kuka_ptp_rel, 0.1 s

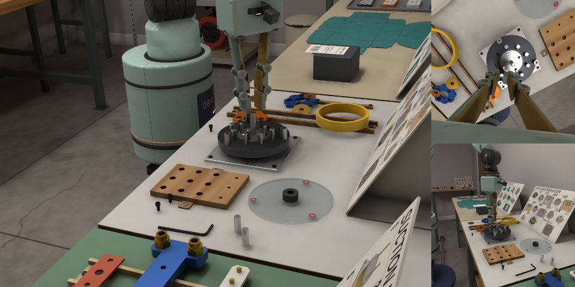R joints 46 26 116 0 38 -7, 480 -466 925, 0 0 -100, -63 -78 0, 25. Torso joints 11. Base. Camera 934 -1604 1413, -39 81 -43, 91 41 -6

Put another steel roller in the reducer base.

PTP_REL {A1 0.74, A2 0.52, A3 -2.75, A4 0.03, A5 2.26, A6 -0.76}
GRIP(25.6)
